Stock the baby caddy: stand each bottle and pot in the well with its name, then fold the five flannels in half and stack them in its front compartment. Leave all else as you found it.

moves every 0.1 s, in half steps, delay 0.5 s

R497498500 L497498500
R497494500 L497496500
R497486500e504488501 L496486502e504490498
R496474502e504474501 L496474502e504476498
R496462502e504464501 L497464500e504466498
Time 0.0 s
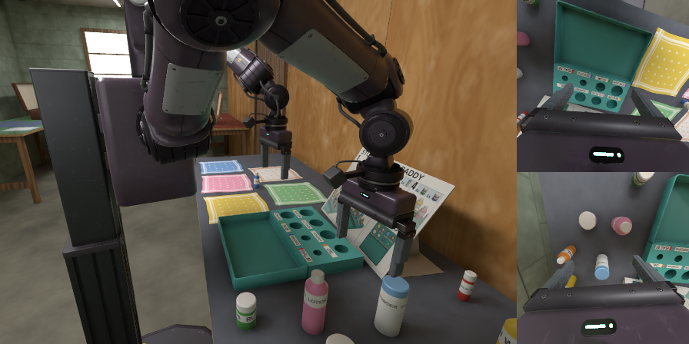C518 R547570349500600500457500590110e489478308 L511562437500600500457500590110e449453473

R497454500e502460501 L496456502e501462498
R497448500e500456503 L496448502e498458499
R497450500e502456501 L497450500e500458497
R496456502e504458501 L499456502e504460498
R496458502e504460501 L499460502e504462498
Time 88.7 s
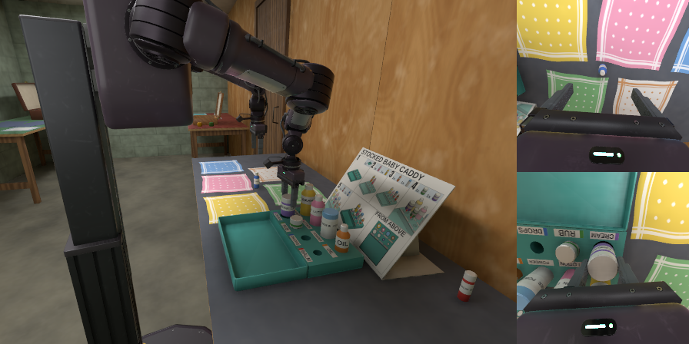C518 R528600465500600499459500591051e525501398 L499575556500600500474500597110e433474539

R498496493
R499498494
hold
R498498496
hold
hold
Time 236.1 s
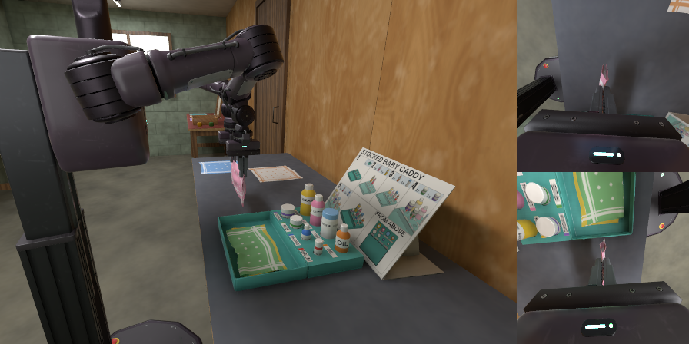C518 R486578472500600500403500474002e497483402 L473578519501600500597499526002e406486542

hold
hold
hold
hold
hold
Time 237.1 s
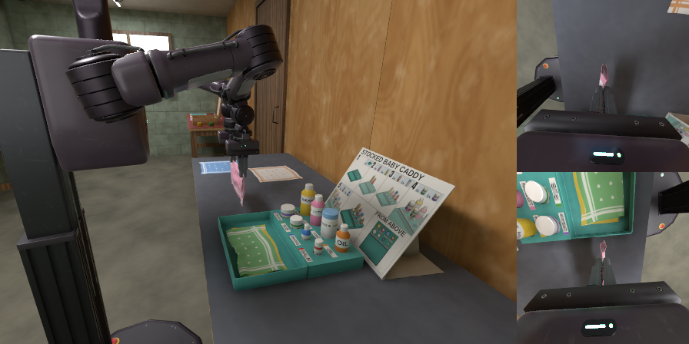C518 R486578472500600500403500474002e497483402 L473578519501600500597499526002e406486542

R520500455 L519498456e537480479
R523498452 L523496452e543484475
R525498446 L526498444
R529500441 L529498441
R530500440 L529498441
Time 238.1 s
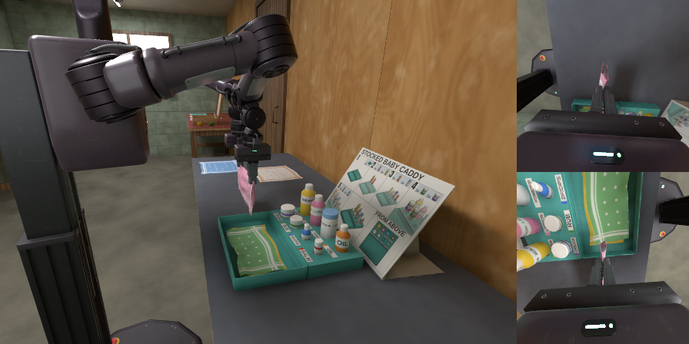C518 R497578452500600501403500474002e503482382 L483578499500600500597499526002e423483533

R529500441 L529500441500498500500
R527498440 L529498441
R529498441 L527498443
R527500443e490498454 L527498443500500497500
R526498444 L526498444e534498448
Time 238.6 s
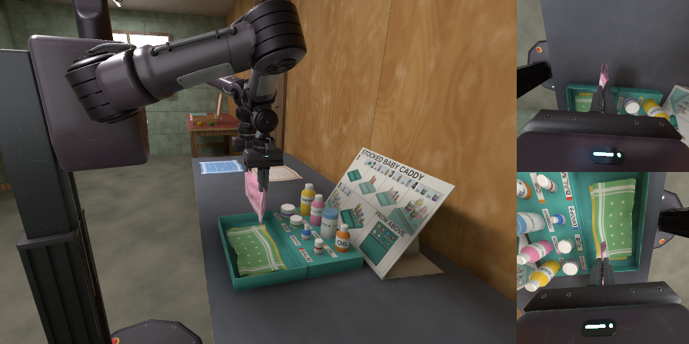C518 R505578436500600501404500473002e503481366 L492578483500600500597499526002e435483523

R525498446 L525498446e532488441
R524498450 L523498452e528494446
R522498456 L521498458e523504455
R517498465 L516498467e519504459
R514498473 L511498473e515506468
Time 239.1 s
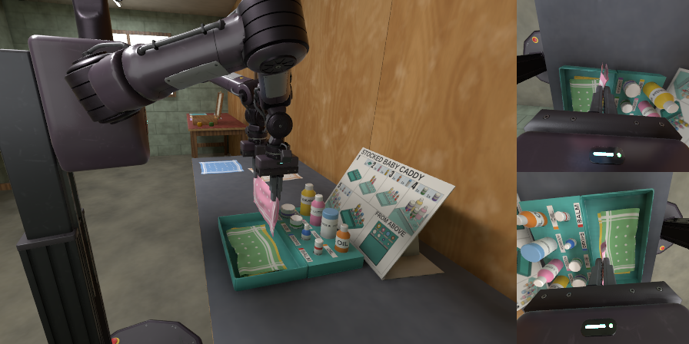C518 R514578420500600501404500473002e501481351 L501578467501600501596499527002e445484510

R508498481 L508498481
R504500485 L506500487
R501508493498498499500 L502508494
R500518500 L500518500
R500528503 L500528503
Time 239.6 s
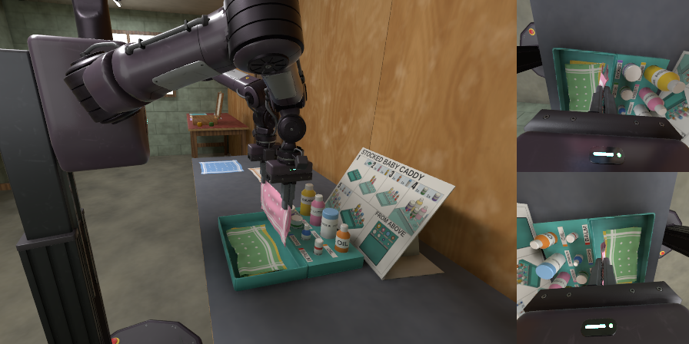C518 R520578408500600501404500473002e498482342 L507577455501600501596499527002e450483499

R500534503 L500536503
R500536500501500498500 L499536502500498497500
R497534500502500494500 L497534500502498494500
R493530499504500488500 L493530499503500490500
R488526499505500484500e498528486 L488528499504500485500
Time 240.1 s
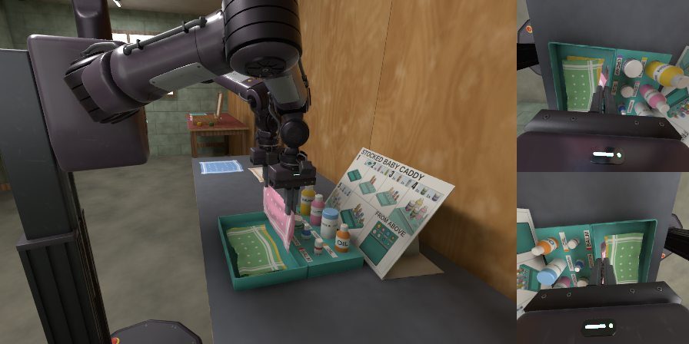C518 R521582406500600500404500473002e498483342 L508581454501600500596499527002e452486496

R485522496504500482500e496532479 L484522500505500481500
R482518496505500481500e493530477 L481518498505500481500
R478516495505500481500e491532475 L478516495505500481500
R477514494505500481500e490522477 L477514494505500481500
R477512494506500482500 L475512496504500482500
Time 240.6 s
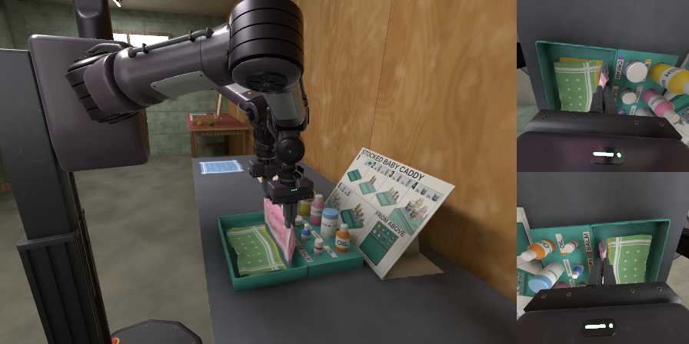C518 R521591406508600503404508473002e499489340 L508591453508600503596492527002e452491498

R477512494506500482500 L475512496505500484500
R475512496504500482500 L475514496505500484500
R475514496504500485500e493522487 L475516496505500484500
R477516494503500487500e490532484 L477516497504500485500
R477516494503500487500e492526488 L477516494503500487500
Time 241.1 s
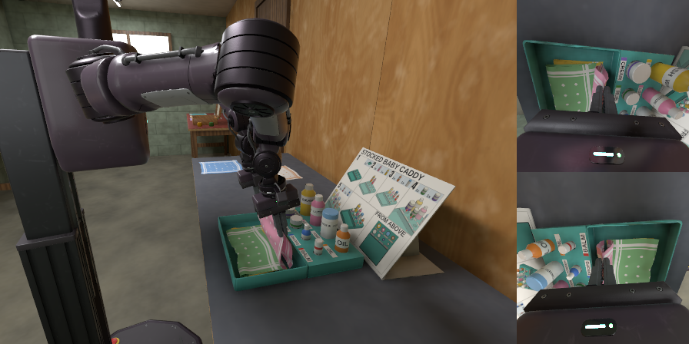C518 R516596405525597508407526474002e496495333 L502596452525596507593474527002e451492502

R477514494504500485500 L477516494504500488500
R477516494506500487500 L477516497506500487500
R478516495506500487500e483526479 L477516497504500485500
R477516494504500485500e482528481 L478516495504500485500
R477516497504500485500e482524481 L477518494503500487500
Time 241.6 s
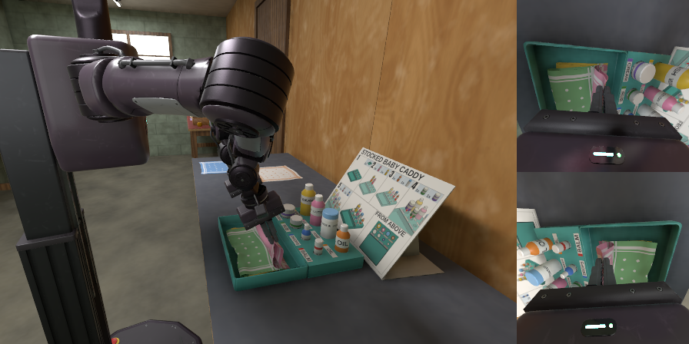C518 R510601403538592511412540475002e494501329 L496600450539592511588460525002e451494502

R477516497504500485500e480520477 L478516495503500487500
R480518497503500487500e482520481 L480516497506500487500
R481516498504500488500e489514489 L481516495506500487500
R483514499504500488500e508508512 L482516496504500488500
R486514499504498488500e522510527 L484516498503500490500e503532490
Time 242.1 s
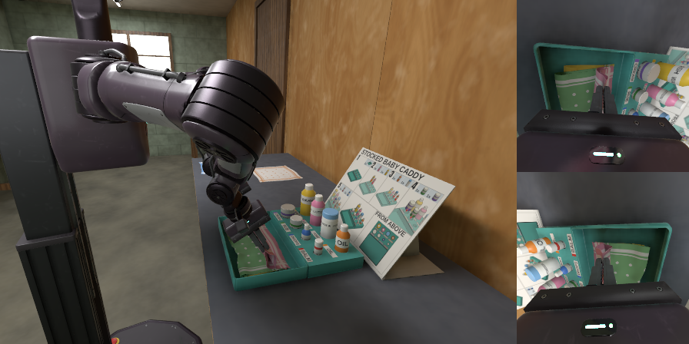C518 R504605401550586515418552477002e489508324 L491605449550585514582448523002e453499498

R488514499504498488500e521526532 L486516499501500488500e497542500
R487516497503500487500e514550534 L484516498501500488500e495548503
R485516496503500487500e510562539 L482518496503500490500e493552502
R485514496503500490500e507554536 L484516498503500490500e494542498
R490510497502502491500e506542531 L488510499
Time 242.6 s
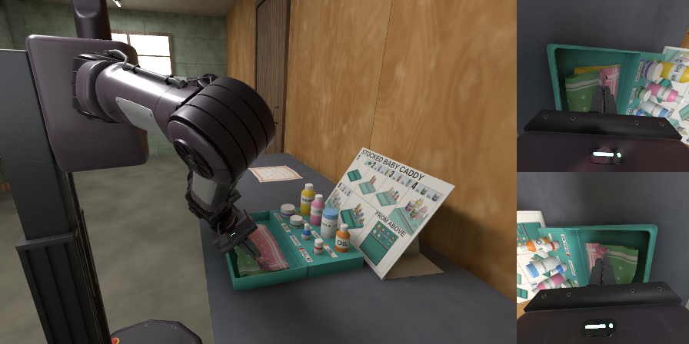C518 R499610400558579517424561479002e489512324 L486610448559579517576438521002e455506492

Re502524517 L493504499
L497500500501500498500
R497498500501500498500
hold
hold
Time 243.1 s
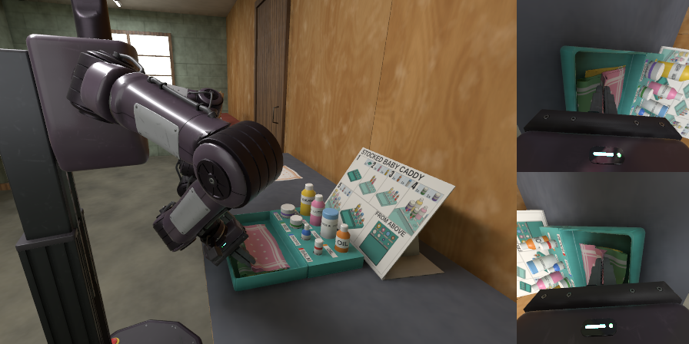C518 R496615399565574519429568480002e492525333 L483615447566573519570432520002e453517492

hold
hold
R498496503 L495500503
R495496503 L495500506
R495498503
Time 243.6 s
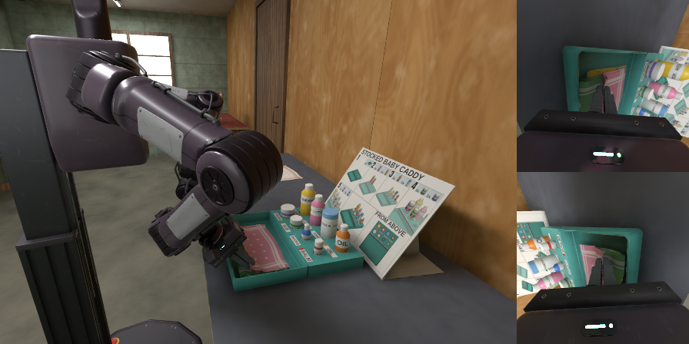C518 R496615399566573519430568480002e492526334 L483615447566573519570431520002e453518492

hold
L497498500
hold
R493498499 L494498501
R488498499 L490498500
R488498499e495508496 L490498500
hold
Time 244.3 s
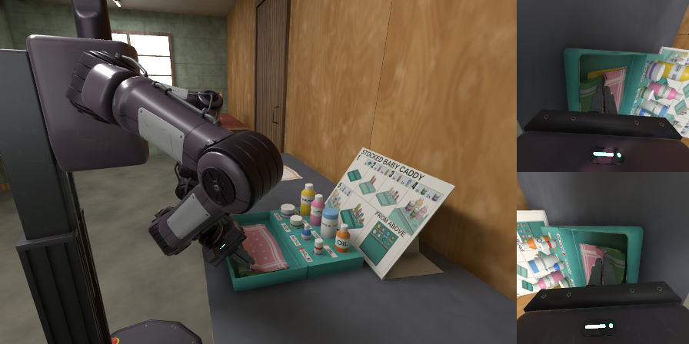C518 R496615399566573519430568480002e492526334 L482615447566573519570431520002e453517492

hold
hold
L497500500
R497498500500500500512 L497500500500500500512
hold
hold
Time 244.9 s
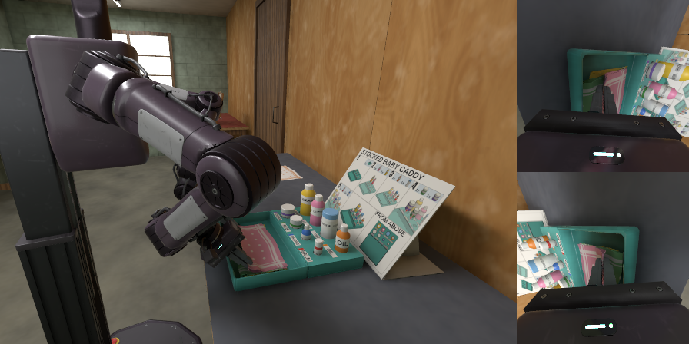C518 R494615399566573519430568481002e491528334 L481615447566573519570431519002e453518492

hold
hold
hold
L497498500
hold
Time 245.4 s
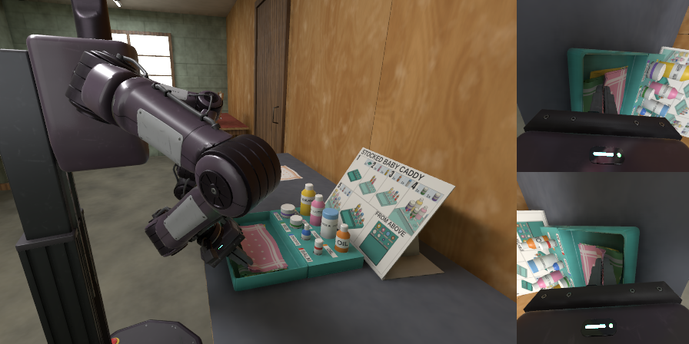C518 R495615399565573519430568481008e491527334 L481615447566573519570431519004e453518492

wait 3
R494498501
R493498502
hold
hold
R497498500
L497498500
R492492501 L491492498
R486486499e495510503 L487486497
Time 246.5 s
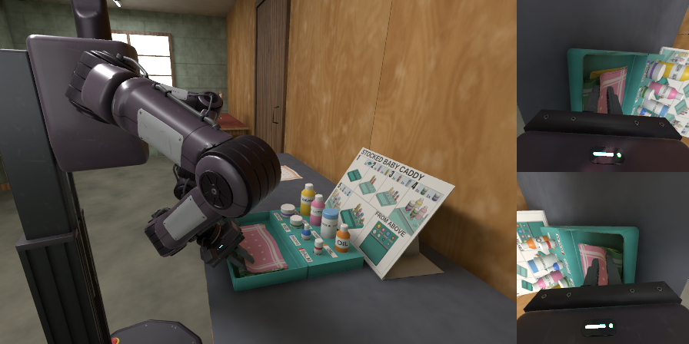C518 R494615399565573519430568481014e491528334 L481615447566573519570431519014e453518492

R481482498e491514498 L484484498
R481482495e488516496 L482484496
R482484496e484516488 L484482498
R487484497499500502503e475508473 L488484499499500502503
R491484498498500506500e478486460 L491484498498498506500e502482504
R493482499497500510506e482464452 L491484498497498510506e505470507
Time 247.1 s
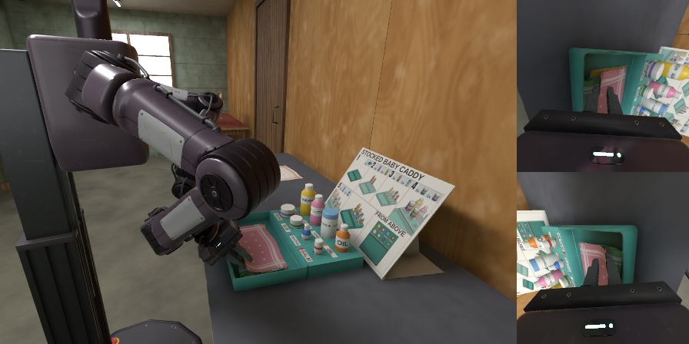C518 R492613399565573519430568480014e490530334 L479613446566573519570431519014e453519493

R493482502497500513500e477456449 L493484499497500513500e504462511
R492484504497500513500e469454445 L494486501497500513500e504464511
R491484505499500512500e462456445 L496486499497500510500e504468508
R492484501497500510500e458458447 L494486501497500510500e500468510
R491490495497500508500e463474460 L494490501e501480506
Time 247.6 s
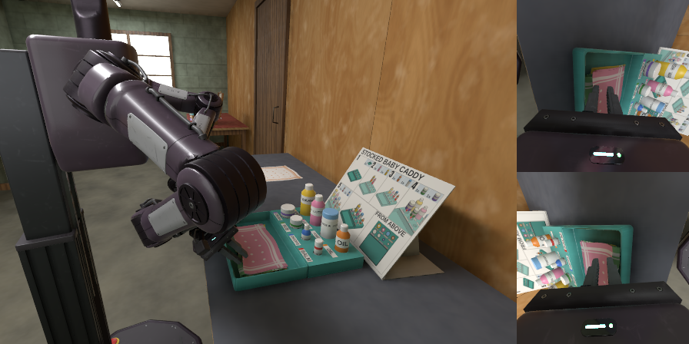C518 R490609398562576518426565479020e485528326 L477608446563576518573435521020e453517493

Re472496478 L497496500e502494501
R493500499e482508488
Re483512492
Re481516492
hold
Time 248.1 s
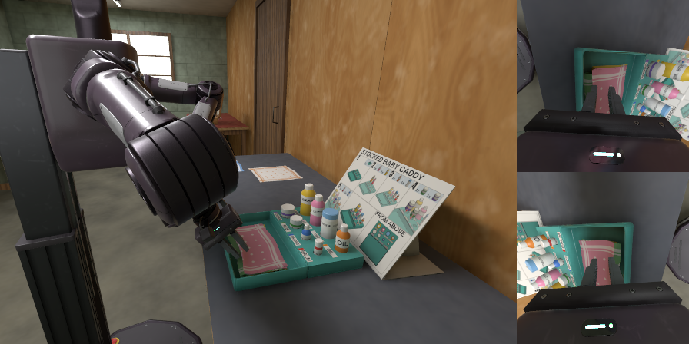C518 R489605398554583515420556478020e477519314 L476605446555582516579443522020e454509495

Re483510492
Re479516491
Re481514492
Re481516495
Re479516494
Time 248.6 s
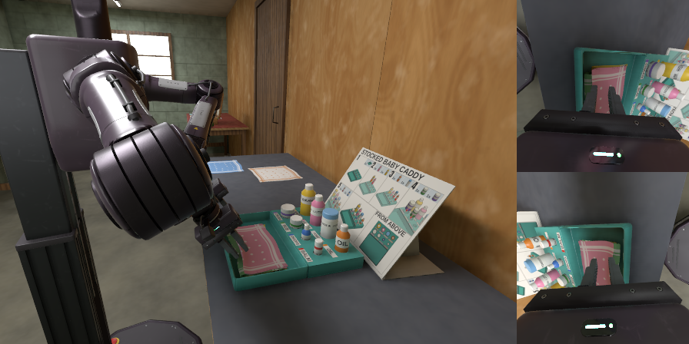C518 R489605398554583515420556478020e472522311 L476605446555582516579443522020e454509495

Re478514493
Re477516494
Re474518495
Re474518495
Re471518495
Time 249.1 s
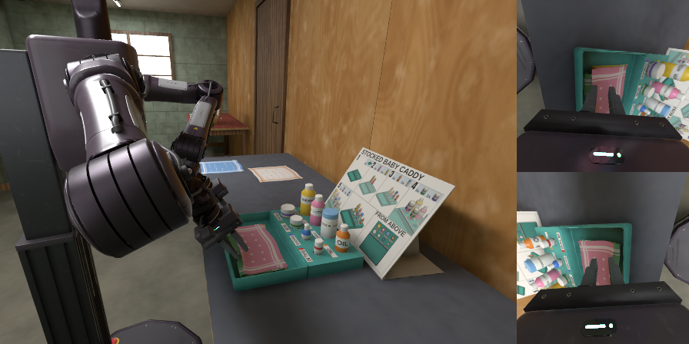C518 R489605398554583516420556478020e466526309 L476605446555582516579443522020e454509495

Re467520494
Re462524496
Re458526498
Re456526498
Re450526499
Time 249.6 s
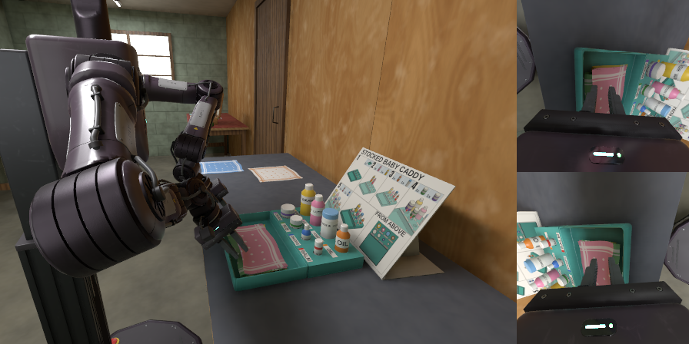C518 R489605398554583516420556478020e459530307 L476605445555582516579443522020e454509495

Re445528502
Re437530506
Re431532509
Re430530514
R498492509498500506504e427536521 L498492506497500508504
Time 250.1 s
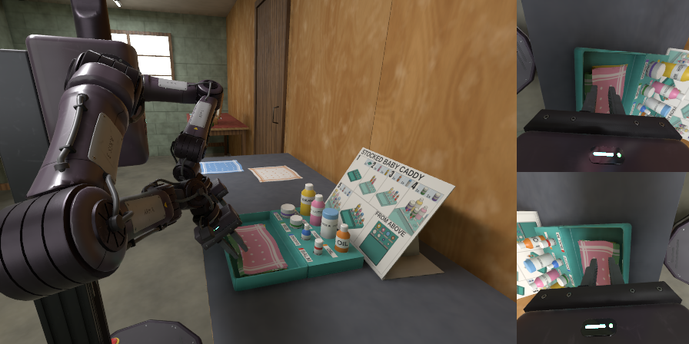C518 R489605398554583516420556478020e447537307 L476605446555582516579443522020e454509495

R502478517496500518500e407552546 L500480513495500519500
R511470531493500522508 L509470530494500523508
R525468553491500521500 L523466554493500522500
R534468576494498518509 L534468573492500519503
R538470584496498518500 L538472581495500516500
